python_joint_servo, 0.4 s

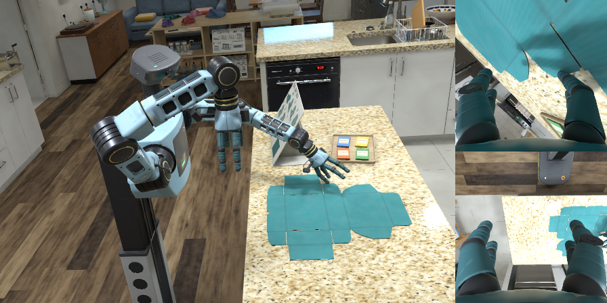R joints 10 136 22 99 -37 108 113, 325 -328 1420, 0 0 -100, 0 100 0, 112, tips 19 -66 131, 19 66 131, -19 66 131, -19 -66 131. L joints 64 47 -85 73 62 -31 -8, 667 270 968, 65 -17 -74, -49 65 -58, 99, tips 15 49 135, 19 -66 131, -19 -66 131, -19 66 131. Torso joints 831. Base. Camera 450 -1351 1969, -12 88 -46, 99 8 -10
right.servo_j([0.174, 2.372, 0.392, 1.721, -0.638, 1.887, 1.977])
right.gripper.move(0.112)
right.move_thumb(0.019, -0.066, 0.131)
right.move_index(0.019, 0.066, 0.131)
right.move_middle(-0.019, 0.066, 0.131)
right.move_ring(-0.019, -0.066, 0.131)
left.servo_j([1.120, 0.820, -1.478, 1.269, 1.077, -0.550, -0.141])
left.gripper.move(0.099)
left.move_thumb(0.015, 0.049, 0.135)
left.move_index(0.019, -0.066, 0.131)
left.move_middle(-0.019, -0.066, 0.131)
left.move_ring(-0.019, 0.066, 0.131)
torso.move(0.831)
base.move(0.000, 0.000, 0.000)

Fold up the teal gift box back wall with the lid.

right.servo_j([0.178, 2.371, 0.392, 1.720, -0.638, 1.892, 1.977])
left.servo_j([1.114, 0.747, -1.282, 1.124, 1.207, -1.203, 0.157])
left.gripper.move(0.112)
left.move_thumb(0.020, 0.076, 0.127)
torso.move(0.830)
